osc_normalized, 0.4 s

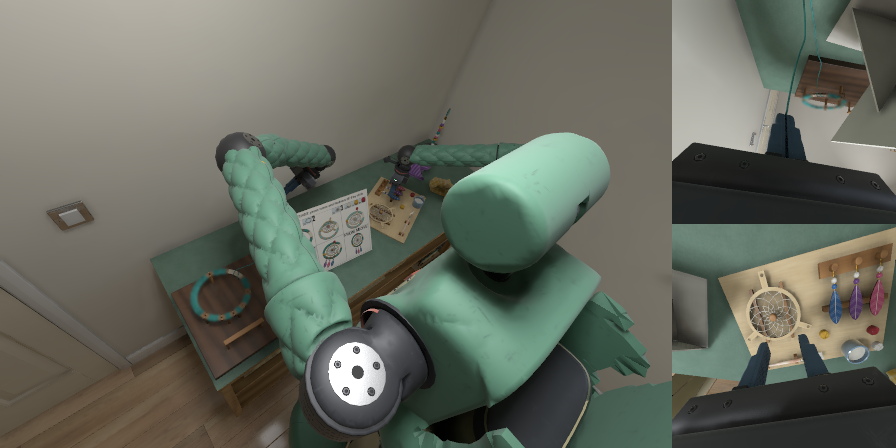R 621 -611 169, 0 1 -100, 40 -92 -1, 41. L 782 -110 261, 7 80 -60, -100 8 0, 1. Base. Camera 62 371 1130, 42 -49 -76, -61 -78 16

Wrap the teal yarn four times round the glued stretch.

[-0.001, 0.002, 0.002, 0.000, 0.000, 0.000, 0.26, -0.075, 0.440, -0.395, -0.004, 0.009, 0.319, 1.00, 0.000, 0.000, 0.000]
